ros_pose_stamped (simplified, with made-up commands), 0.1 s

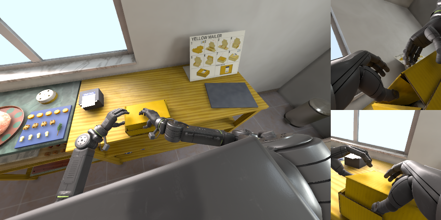R 398 17 117, 27 59 -76, 94 2 34, 60, tips 12 3 104, 18 75 105, 3 76 105, -10 67 102, -23 78 91. L 443 96 120, 36 -76 -54, -40 40 -82, 41, tips 13 -8 104, 18 -63 105, 3 -60 105, -10 -58 103, -23 -59 92. Base. Head -17 58. Camera 118 -20 632, 51 -15 -85, -29 -96 0
right_pose: {position: {x: 0.3980, y: 0.0170, z: 0.1174}, orientation: {x: -0.618, y: -0.706, z: -0.332, w: 0.101}}
right_gripper: {position: 0.0595}
right_thumb: {thumb_x: 0.0123, thumb_y: 0.0034, thumb_z: 0.1044}
right_index: {index_x: 0.0177, index_y: 0.0755, index_z: 0.1052}
right_middle: {middle_x: 0.0035, middle_y: 0.0756, middle_z: 0.1054}
right_ring: {ring_x: -0.0099, ring_y: 0.0672, ring_z: 0.1020}
right_little: {little_x: -0.0231, little_y: 0.0775, little_z: 0.0908}
left_pose: {position: {x: 0.4428, y: 0.0961, z: 0.1197}, orientation: {x: -0.275, y: 0.833, z: -0.476, w: 0.057}}
left_gripper: {position: 0.0412}
left_thumb: {thumb_x: 0.0127, thumb_y: -0.0077, thumb_z: 0.1044}
left_index: {index_x: 0.0179, index_y: -0.0626, index_z: 0.1050}
left_middle: {middle_x: 0.0030, middle_y: -0.0604, middle_z: 0.1047}
left_ring: {ring_x: -0.0103, ring_y: -0.0580, ring_z: 0.1025}
left_little: {little_x: -0.0230, little_y: -0.0594, little_z: 0.0918}
base: {forward: 0.0000, left: 0.0000, turn_left: 0.000}
head: {pan: -0.296, tilt: 1.013}

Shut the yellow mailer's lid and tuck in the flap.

right_pose: {position: {x: 0.3983, y: 0.0164, z: 0.1167}, orientation: {x: -0.619, y: -0.704, z: -0.331, w: 0.103}}
right_gripper: {position: 0.0597}
right_thumb: {thumb_x: 0.0121, thumb_y: 0.0036, thumb_z: 0.1044}
right_index: {index_x: 0.0180, index_y: 0.0752, index_z: 0.1053}
right_middle: {middle_x: 0.0035, middle_y: 0.0746, middle_z: 0.1055}
right_ring: {ring_x: -0.0120, ring_y: 0.0682, ring_z: 0.1020}
right_little: {little_x: -0.0231, little_y: 0.0777, little_z: 0.0911}
left_pose: {position: {x: 0.4416, y: 0.1379, z: 0.1231}, orientation: {x: -0.322, y: 0.817, z: -0.472, w: 0.083}}
left_gripper: {position: 0.0386}
left_thumb: {thumb_x: 0.0117, thumb_y: -0.0107, thumb_z: 0.1044}
left_index: {index_x: 0.0178, index_y: -0.0624, index_z: 0.1051}
left_middle: {middle_x: 0.0030, middle_y: -0.0608, middle_z: 0.1047}
left_ring: {ring_x: -0.0103, ring_y: -0.0614, ring_z: 0.1025}
left_little: {little_x: -0.0227, little_y: -0.0631, little_z: 0.0913}
base: {forward: 0.0000, left: -0.0001, turn_left: 0.000}
head: {pan: -0.298, tilt: 1.011}
